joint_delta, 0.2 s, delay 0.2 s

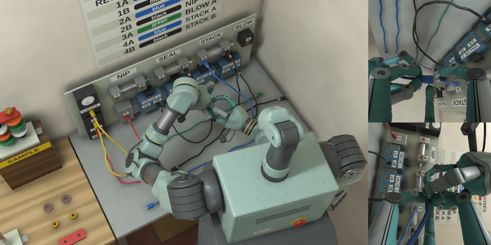R joints 0 12 -29 113 49 -16 -8, 484 17 247, 76 65 9, 16 -32 93, 5, tips 0 -12 133, 9 6 133, -7 4 133. L joints 40 17 -38 116 89 -127 -10, 496 32 241, 32 -38 -87, 44 87 -22, 42, tips 0 29 133, 26 -16 133, -25 -14 133. Torso joints 509. Base. Camera -439 353 1761, 49 -13 -86, -26 -96 -1

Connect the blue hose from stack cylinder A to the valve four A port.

R488490526510502482520502t500517487i478487479m521488479 L535546494567569476615499t500500500i499501499m500500500 B500500500
